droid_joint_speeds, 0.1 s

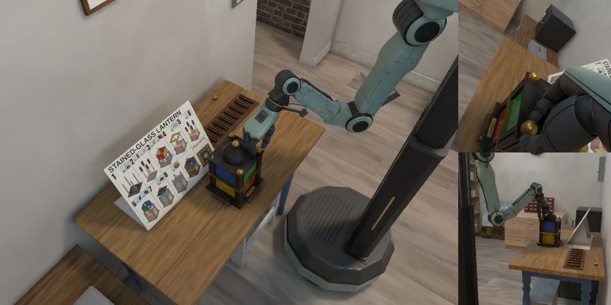R joints -40 5 125 20 -97 -26, 372 352 221, 1 0 -100, 28 96 1, 13, tips 22 34 148, 21 79 150, 8 54 84, -13 50 75. Torso joints 748. Base. Camera -16 1113 1285, 34 -51 -79, -82 -57 1

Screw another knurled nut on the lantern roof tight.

[0.00, 0.00, 0.00, 0.00, 0.00, 0.00, 0.89, -0.062, 0.024, 0.001, 0.064, -0.024, 0.001, 0.000, 0.000, 0.000, 0.000, 0.000, 0.000, 0.000, 0.000, 0.000, 0.00]
